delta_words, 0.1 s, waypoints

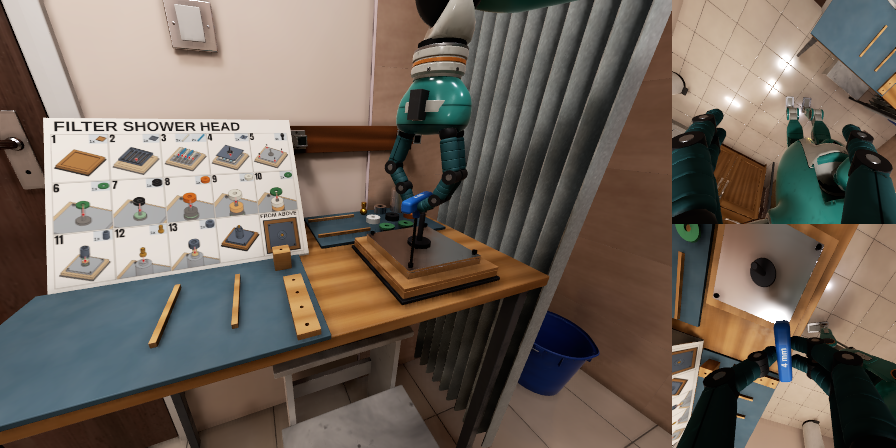R 117 94 330, -2 100 0, 71 1 -71, 10, tips 0 -14 145, 12 13 146, -12 14 146. L -298 -139 -91, 0 100 0, 62 0 78, 126, tips 0 75 145, 12 -74 147, -12 -74 147. Base. Head -52 22. Camera 250, 0 37 93, 100 0 0

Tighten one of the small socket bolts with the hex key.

R down 2 ccw 1 close 10t500519492i500483493m500485494 L right 0 tipaway 0 B500500500 E504500
